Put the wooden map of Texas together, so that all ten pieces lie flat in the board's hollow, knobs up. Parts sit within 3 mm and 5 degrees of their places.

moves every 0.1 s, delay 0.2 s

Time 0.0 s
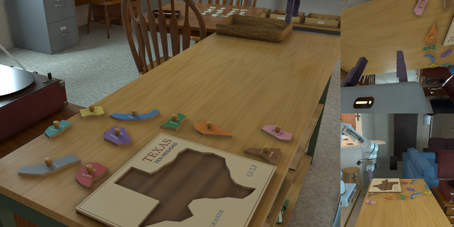C528 R581559502500600500450500414072e620476437

hold
B500505500
B500517500
B500532500
B500544500
B500551500
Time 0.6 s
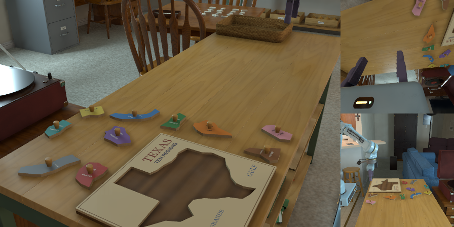C528 R578559496500600500450500414072e616476431

B499550500
B499543501
B500531501
B501516500
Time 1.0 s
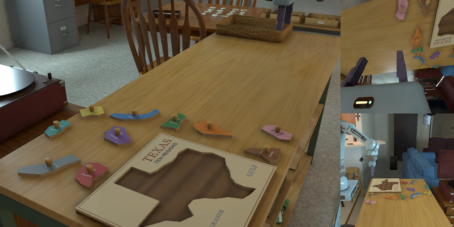C528 R567559477500600501450501414072e606476412

hold
hold
hold
hold
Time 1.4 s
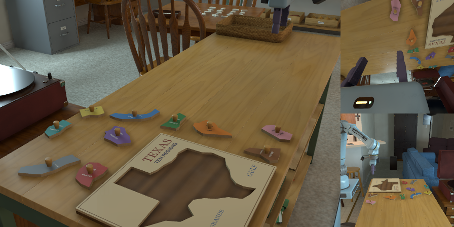C528 R565559474500600500450500414072e604476409

hold
hold
R501508499500501499460
R502518498499501498460
R503529497498502498460
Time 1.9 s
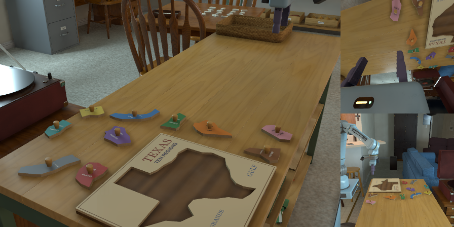C528 R565559474500600501450501414072e604476410

R505537496498503497466
R506545494497504496500
R506552493497505495500
R507554494497505495500
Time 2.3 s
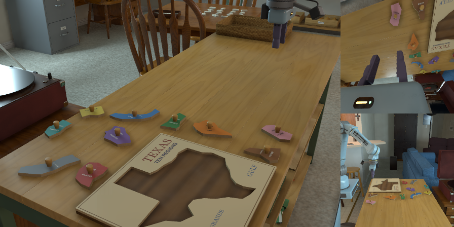C528 R567573473504600498447500415028e600479416

R507554494497504496500
R507553494497504496500
R507553493497505495500
R505547494497504496500
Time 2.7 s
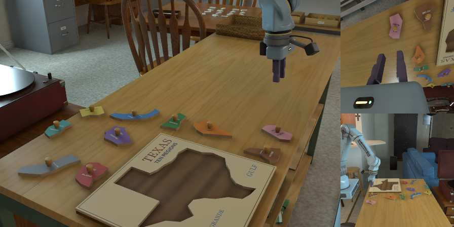C528 R570597470510599492441500419027e592486430

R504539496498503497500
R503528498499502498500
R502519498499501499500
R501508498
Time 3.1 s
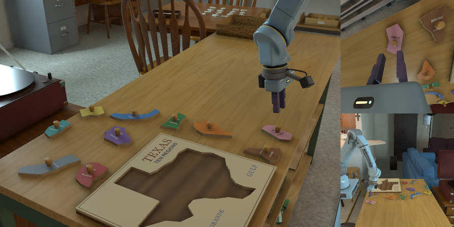C528 R572616468515598487437500423027e584495440

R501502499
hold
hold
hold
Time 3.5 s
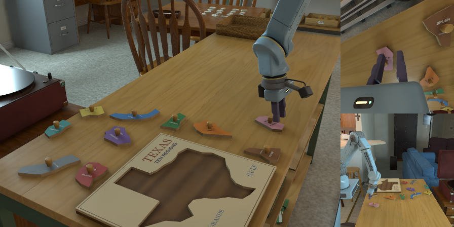C528 R572619467516598487436500423027e583497442

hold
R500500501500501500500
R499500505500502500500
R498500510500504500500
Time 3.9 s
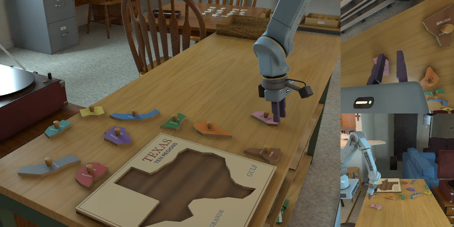C528 R572619467516598487436500423027e583497442

R498500517500506500500
R497500523500508500500
R497500525500509500500
R497501522500508500500
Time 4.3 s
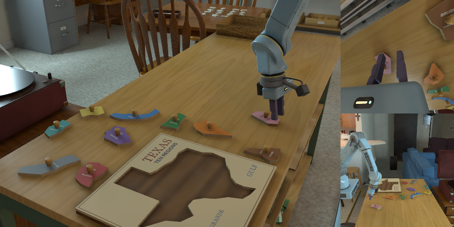C528 R572619473515598485431500428027e584499445

R498501516501506500500
R499501509
R500501504500502500500
hold
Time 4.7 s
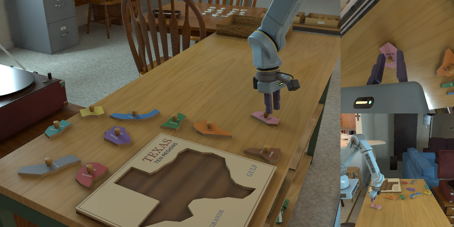C528 R571620481513598485424500435027e584502448

hold
hold
hold
R499500503500501500500
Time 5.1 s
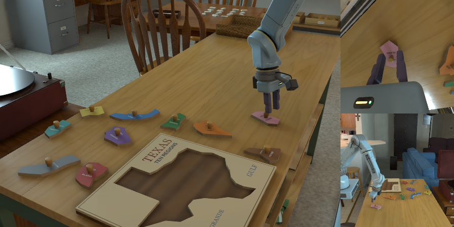C528 R571620482513598484423500436027e584502448

R499500506500503500500
R499500509500506500500
R498500511500507500500
R498500512500508500500
R498500511500507500500
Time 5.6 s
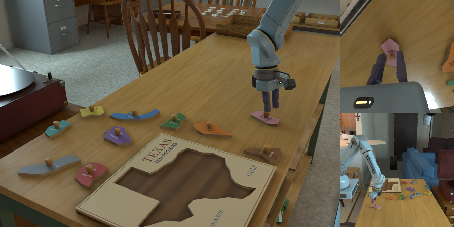C528 R570620485512598483419500441027e584503450

R499500508500505500500
R499501505500503500500
hold
hold
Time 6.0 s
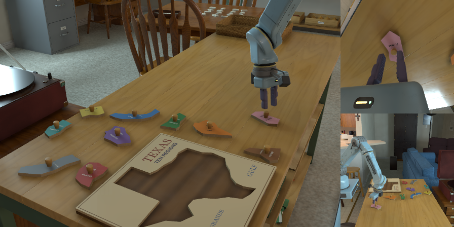C528 R569620489511598482414500449027e584505452

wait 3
R500504501500501500500
R500509501
R500513501
R500515500
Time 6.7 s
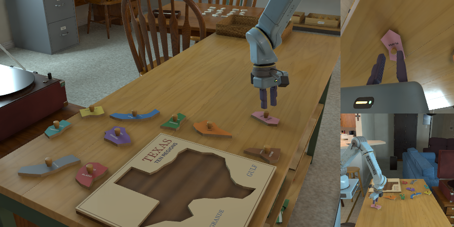C528 R569621489510598482413500450027e583506453

R500513500
R500509500501500500473
hold
R500501500500500500500
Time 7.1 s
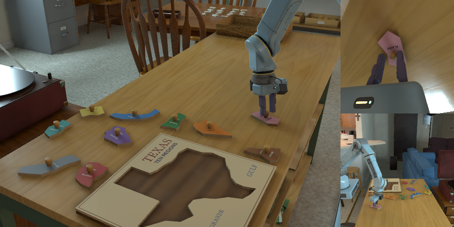C528 R570627489510598482413500450027e582510455

R500500500
R500499500
R500493500
R499485499
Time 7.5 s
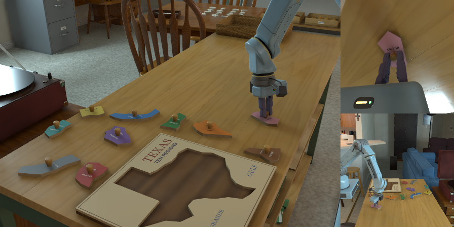C528 R569627489510598482413500450014e582510455

R495478495500499500500
R490476490500498500500
R482478481500497500500
R475484472500496500500
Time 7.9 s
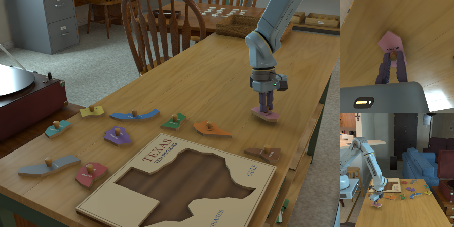C528 R568620488510598483414500449014e582504450

R466492464500495500500
R460498458499494500500
R458500455499493500500
R459500456500493500500
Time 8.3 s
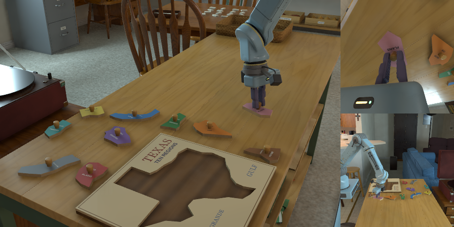C528 R556615475511598484417500444014e576499440

R459500456500493500500
R458500456500493500500
R458500457500493500500
R459500456500493500500e479503480
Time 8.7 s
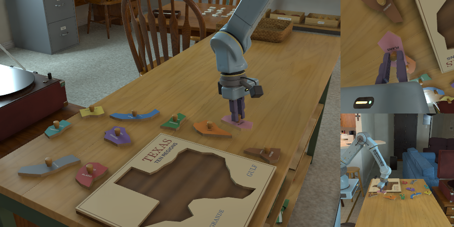C528 R537615455513598485424500435014e566498430

R459500456500493500500
R458500456500493500500
R458500456500493500500
R458500456499493500500
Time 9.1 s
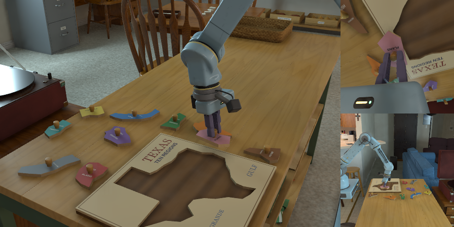C528 R519615436515598486431501428014e556500421

R459500456499493500500
R459500457500493500500
R465501462500494501500
R470501468500495501500
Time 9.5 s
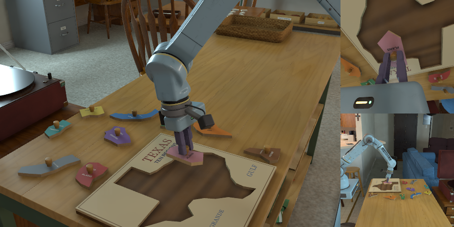C528 R501615417517598487439500421014e546505410

R478502478500497500500
R486505486500498500500
R493511493
R497514497
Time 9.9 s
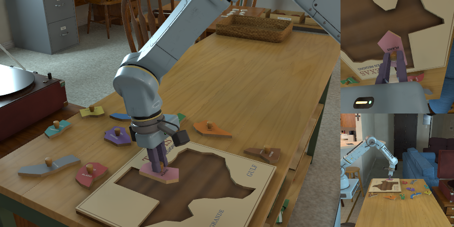C528 R490615405517598489444500417014e540510404

R499513499
R499508500
R500504500
hold
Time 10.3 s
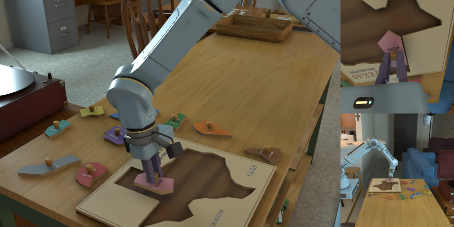C528 R488621403517598489445500417014e537513404

hold
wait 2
R500501500
R499502500
R499504500500501501500
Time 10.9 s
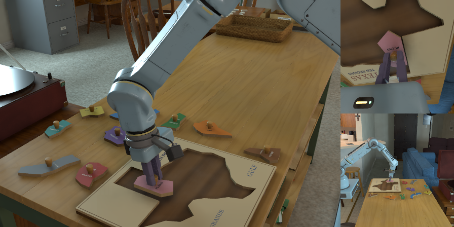C528 R488621403517598489445500417014e537513405

R499505500
R500505500
R500505500
R500504500
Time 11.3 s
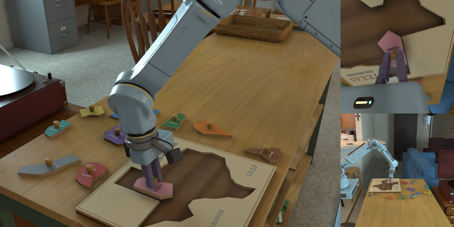C528 R488623403516598489444500417014e536514405

R500503500
R499503499
R499503499
hold
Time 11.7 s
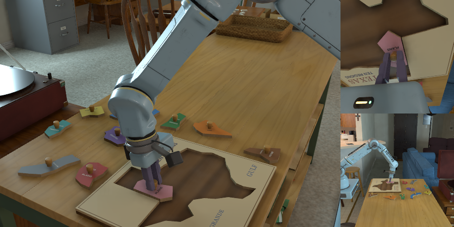C528 R488625403516598489444500417014e535515405

hold
R500501500500500500513
hold
hold
hold
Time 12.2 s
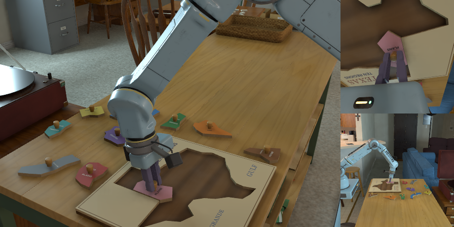C528 R488625403516598489444500417019e535515405

R500496499
R498488497
R496483501500502500500
R494483510500506500500
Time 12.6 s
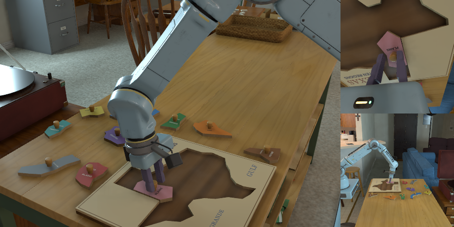C528 R488624403516598489444500417027e536514404

R489488523500513500500
R484495535500521500500
R479500546500528500500
R475501554500532500500
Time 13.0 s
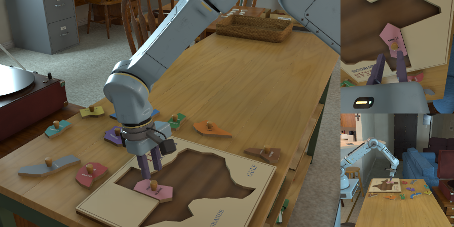C528 R484618409514598487433500426027e537514408

R473500559500535500500
R473500559500536500500
R474500560500536500500
R474501561500536501500
